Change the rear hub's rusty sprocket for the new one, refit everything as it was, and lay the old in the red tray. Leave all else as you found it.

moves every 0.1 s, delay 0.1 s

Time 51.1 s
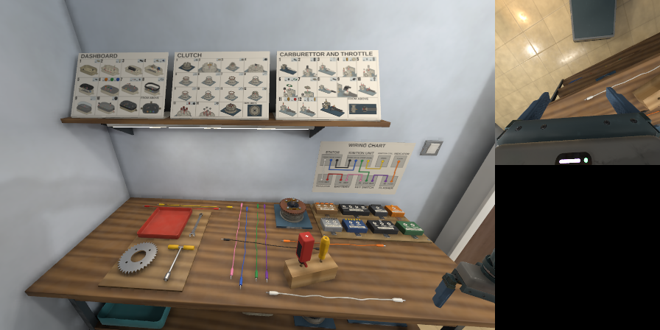C525 R630629311500600500409500542110e567536260 E525525

hold
R500497500
R500491500e500491500
R500483500e500482500
R500476500e500477500
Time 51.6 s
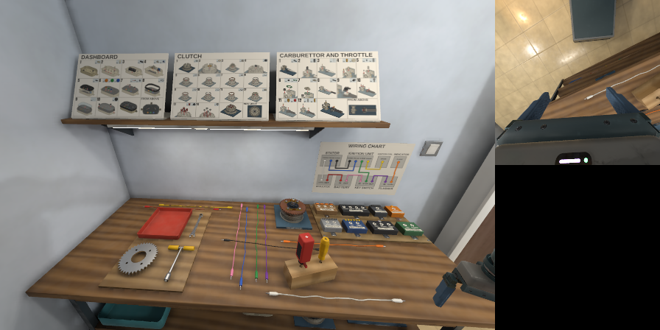C525 R630628311500600500409500542110e567536259 E525525

R500473500e499477499
R500475500e499478499
R500478500e500479500
R500480500e500479500
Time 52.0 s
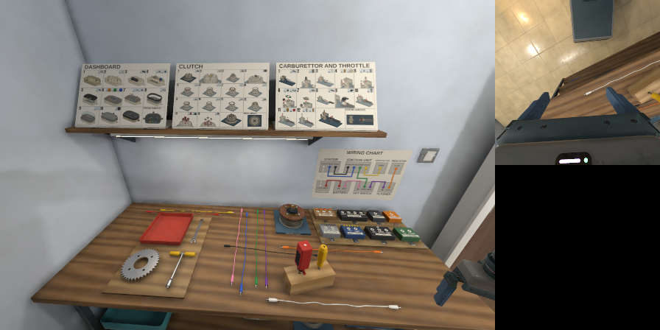C525 R630627311500600501409500542110e567537259 E525525

R500483500e501479501
R500490500e502484502
hold
hold
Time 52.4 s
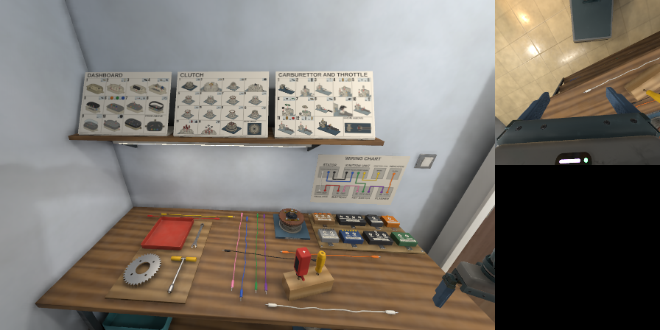C525 R630629311500600501409500542110e567537260 E525525

hold
hold
hold
B500500502
B500500508
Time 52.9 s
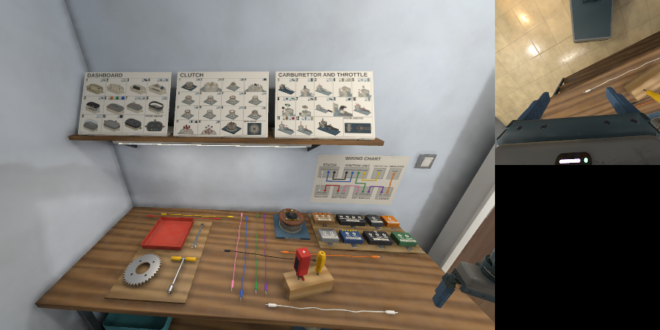C525 R630629311500600500409500542110e567536260 E525525

B500500516
B500500526
B500500533
B500500541
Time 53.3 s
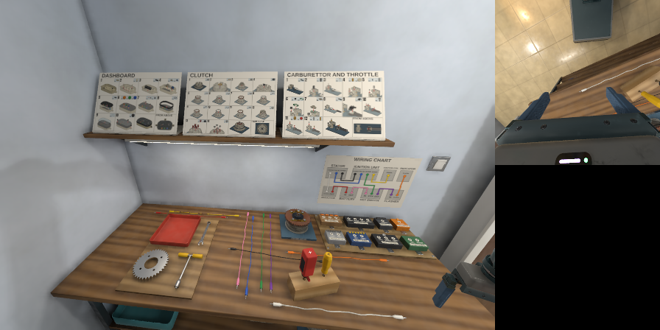C525 R630629311500600501409500542110e567536259 E525525

R499500501 B500500547
B500500554
B500500559
B500500565
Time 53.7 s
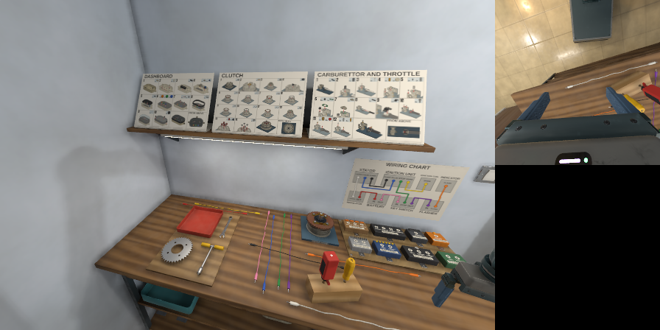C525 R630629312500600501409500542110e567536260 E525525

B500500570
B500500575
B500500579
B500500582
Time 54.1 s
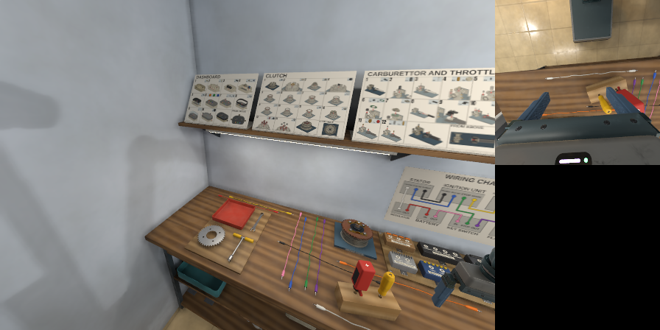C525 R630629312500600500409500542110e568536259 E525525

B500500584
B500500585
B500500586
B500500586
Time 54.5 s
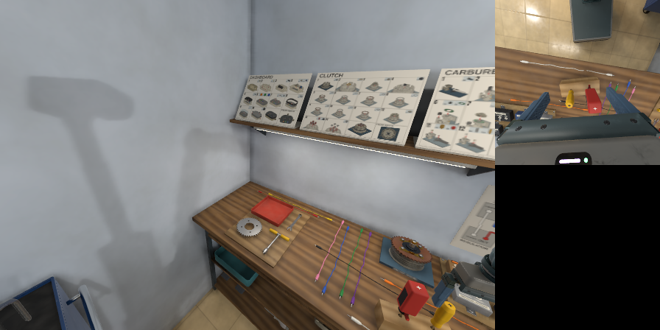C525 R630629312500600500409500542110e567536260 E525525

B500500585
B500500583
B500500580
B500500577
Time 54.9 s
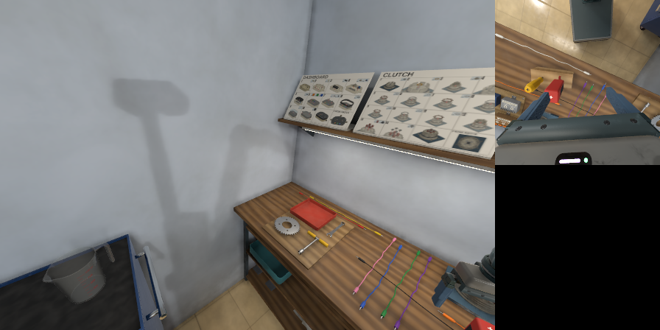C525 R630629312500600500409500542110e567536260 E525525

B500500573
B500500568
B500500563
B500500557
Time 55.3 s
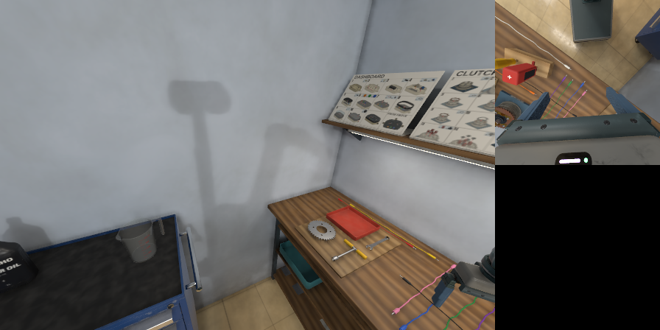C525 R630629312500600500409500542110e568536259 E525525

B500500550
B500500543
B500500536
B500500528
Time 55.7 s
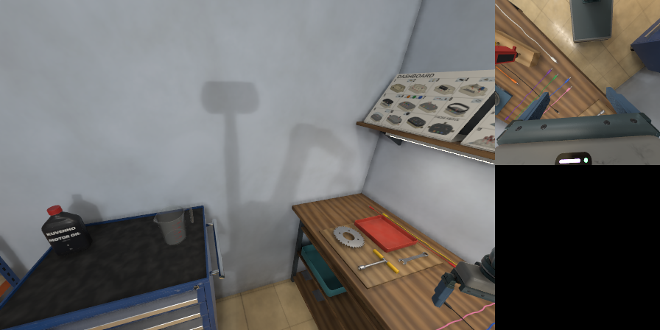C525 R630629312500600500409500542110e567536259 E525525

B500500520
R501500499 B500500512
B502500505
B511500503
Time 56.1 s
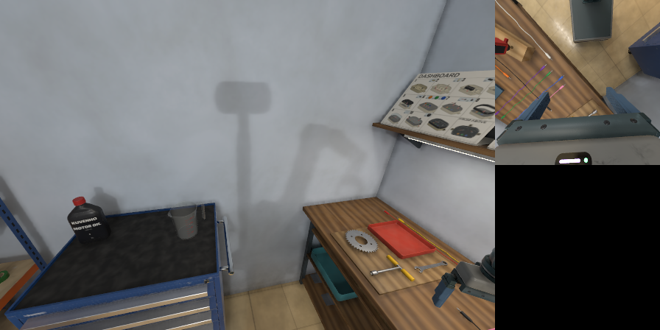C525 R630629312500600500409500542110e567536260 E525525

B526500506
B540500509
R501501503 B546500511
B541500511
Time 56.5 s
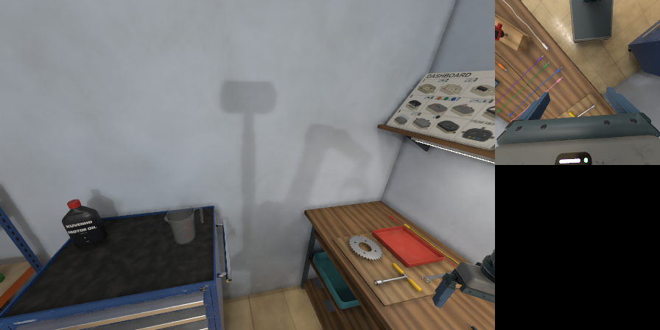C525 R630629311500600501409500542110e566536257 E525525

B528500509
B512500502
B503500493
B503500483
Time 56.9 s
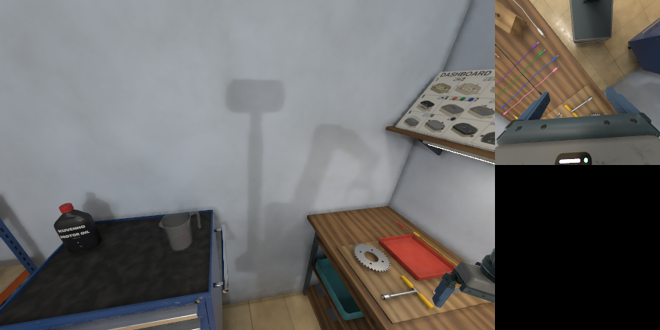C525 R630629311500600500409500542110e567536259 E525525

B508500472
R502501501 B513500462
B516499453
B518499445
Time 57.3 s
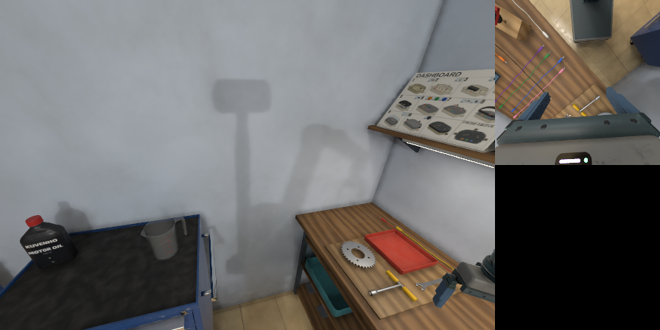C525 R630629311500600500409500542110e567536259 E525525

B521499438
B523499433
B525498427
R501500499 B526498423
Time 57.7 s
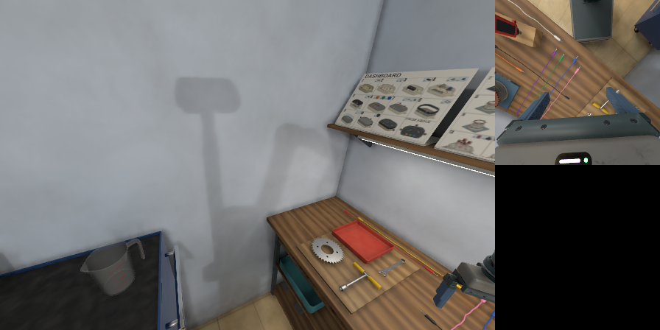C525 R630629311500600500409500542110e566536259 E525525

B528498420
B528498420
B528498418
B528498419
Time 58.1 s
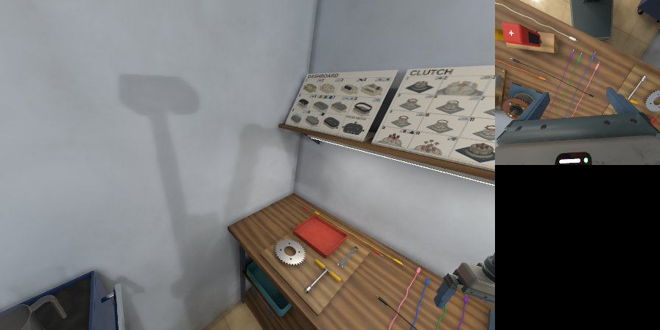C525 R630629311500600500409500542110e566536259 E525525

B527498421
B526498424
B524498429
B522498436
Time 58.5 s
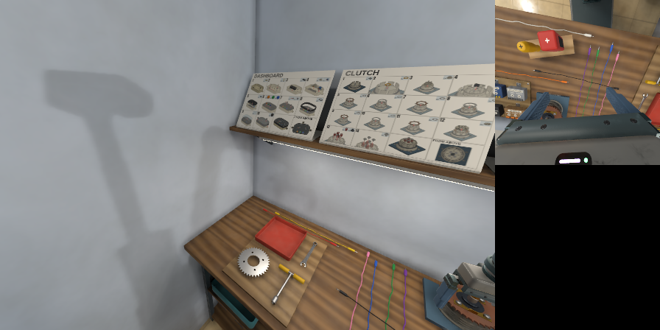C525 R630629311500600500409500542110e567536259 E525525

R499500500 B520499443
B517499451
B514499459
B511499467
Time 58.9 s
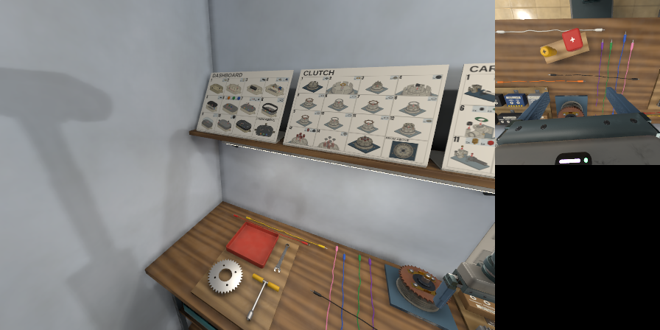C525 R630629311500600500409500542110e566536259 E525525

B508499477
R499500501 B504499488
hold
hold
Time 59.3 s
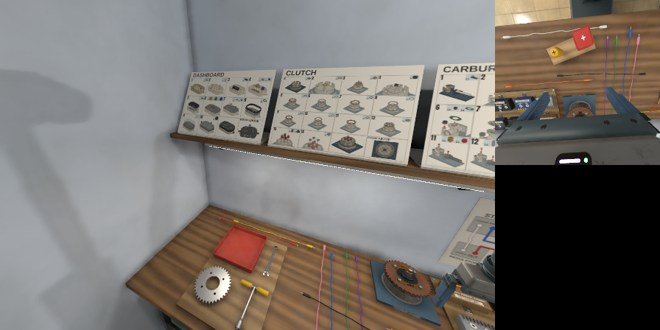C525 R630629311500600500409500542110e567536259 E525525

hold
hold
B500500500 E499501
E483512
E456532
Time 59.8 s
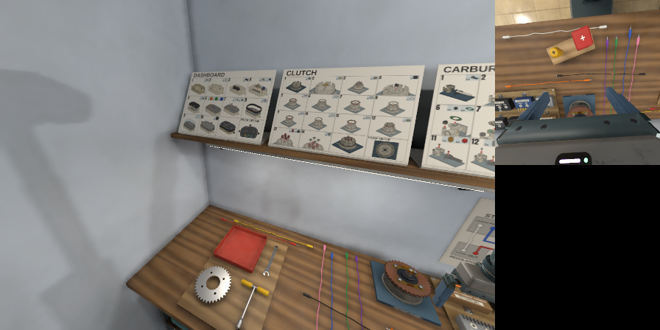C525 R630629311500600500409500542110e567536260 E525525

E428552
E416561
E427553
hold
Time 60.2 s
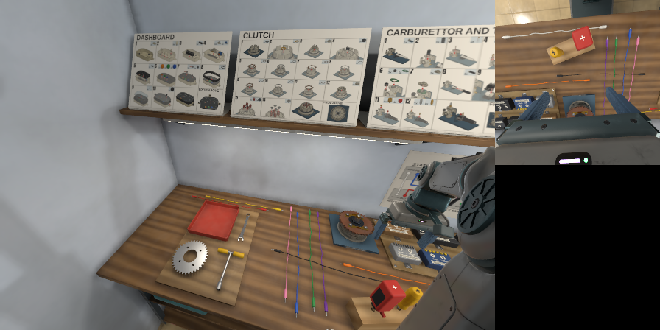C533 R612626335500600500403500524110e560533272 E514533

hold
hold
hold
hold
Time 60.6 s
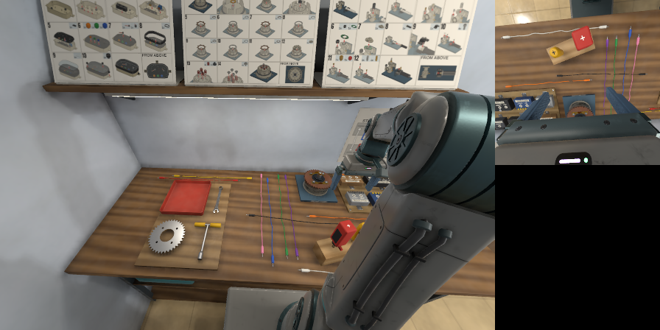C541 R588623356500600500400500504110e550530284 E503541

hold
hold
R500500507500502500500
R501501515500506500460
R502507523499511500460
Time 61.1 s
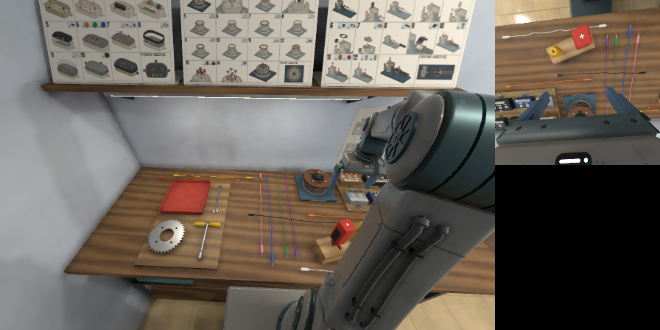C542 R588623358500600500400500506110e550530285 E502541

R502514527500515500460
R501524530500519500467
R502531531500522500500
R502533534500526499500
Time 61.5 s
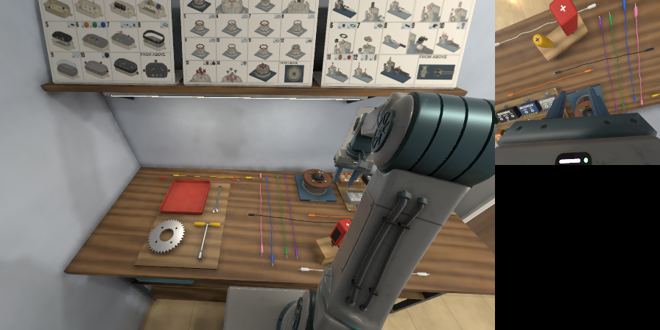C542 R588630370499600499404500530044e554534295 E502541

R502529536501528499500
R501521538501530500500
R502513539501531500500
R503507543500532500500
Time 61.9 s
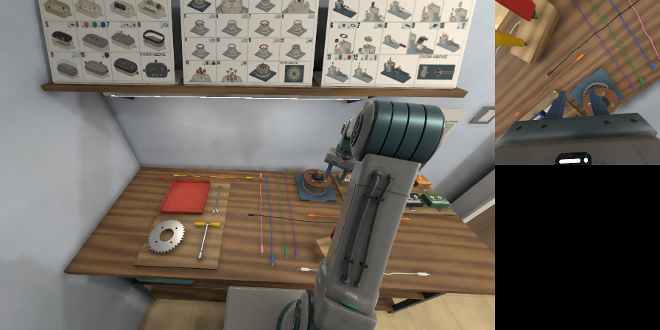C542 R589641385500600500425500566044e556543311 E502541

R503504548500532500500
R503504551501531499500
R503504549501529499500
R502505543501527500500
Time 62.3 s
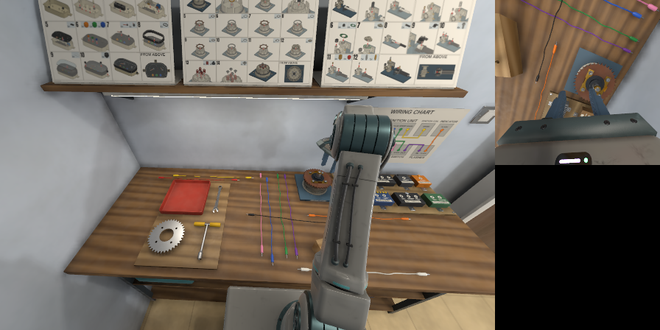C542 R590643406500600500463500593044e556555327 E502541

R502508536501524500500
R502515527500521500500
R501521518500517500500
R501520509501512499500
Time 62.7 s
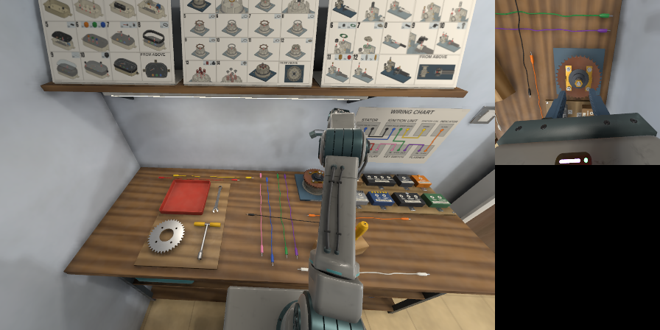C542 R590648420499600499497501600044e557570340 E502541

R500515504501508499500
hold
hold
R501500500
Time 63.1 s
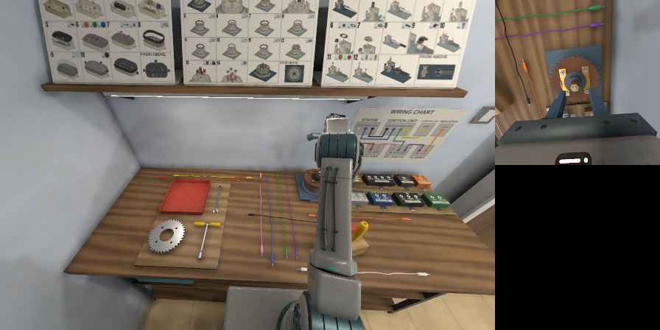C542 R590654421500600500507500600044e557574343 E502541

hold
hold
hold
R501507497500517500500
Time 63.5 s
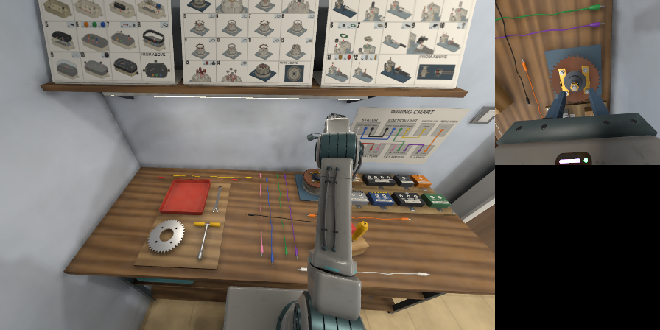C542 R590654421500600500506500600044e557574343 E502541

R502515495500532500485
R501521495500534500500
R501523497501528500500
R500521498500517500500
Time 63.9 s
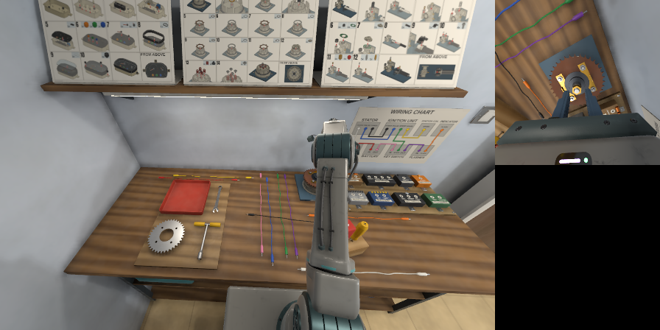C542 R591660420500600500545500589029e555575344 E502541

R500515499
R500507500
hold
hold
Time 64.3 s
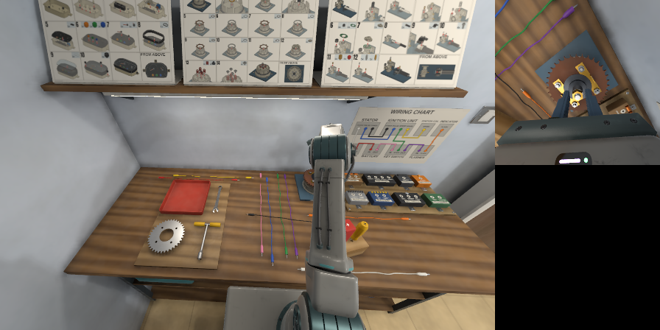C542 R591666419500600500554500584029e554578345 E502541

R501500500500498500471
R501500499500494500500
R501500499500484500500
R501500499500473500500
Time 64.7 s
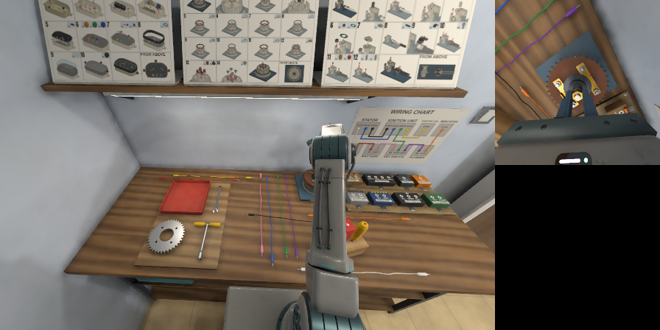C542 R591666419500600500548500588018e555578345 E502541

R500500499500460500500
R500500499500451501500
R500500500500447501500
R500500500500446500500
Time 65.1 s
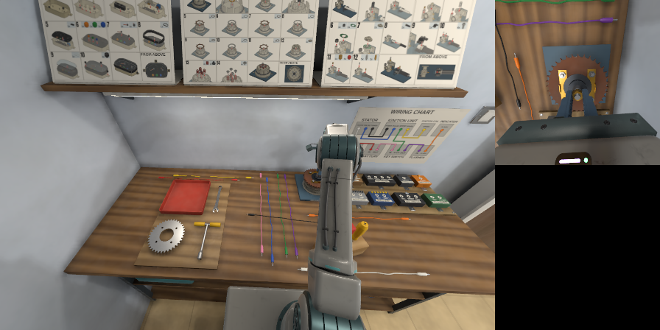C542 R591666419500600500488500599018e558576344 E502541

R500500500500446500500
R500500500500447500500
R500500500499447500500
R501501500499446500500
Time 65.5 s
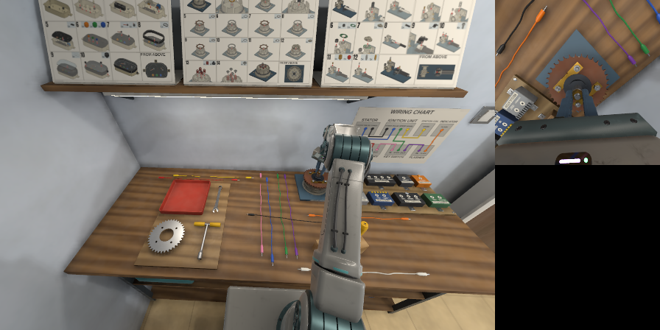C542 R591666419500600500427500569018e563575342 E502541

R500501500500446501500
R500501500500446501500
R500501500500446500500
R500501500500447500500
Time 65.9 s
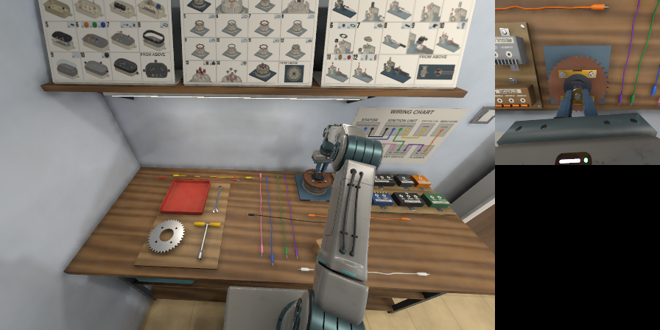C542 R591666419500600500401500486018e568576340 E502541

R500501500500447500500
R500501500499446500500
R500501500499446500500
R500501500500446500500
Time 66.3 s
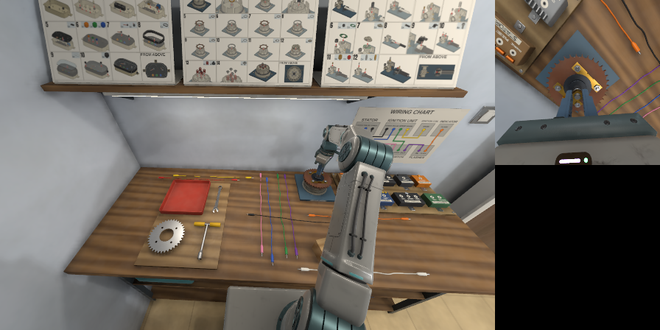C542 R591666419500600500433500426018e573576339 E502541

R500501500500447501500
R499501500500447501500
R499501500500446500500
R499501500500446500500
